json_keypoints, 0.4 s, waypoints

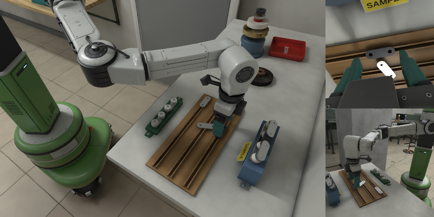R 867 -315 56, -1 0 -100, -53 -85 0, 72. Base. Camera 728 -751 593, -8 68 -73, 100 7 -5
{"arm": {"points": [868.2, -315.4, 176.4, 891.8, -276.1, 56.4, 843.1, -354.2, 56.5]}, "base": [0.0, 0.0, 0.000]}

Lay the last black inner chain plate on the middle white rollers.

{"arm": {"points": [867.1, -315.6, 148.1, 890.9, -276.5, 28.0, 842.3, -354.7, 28.2]}}
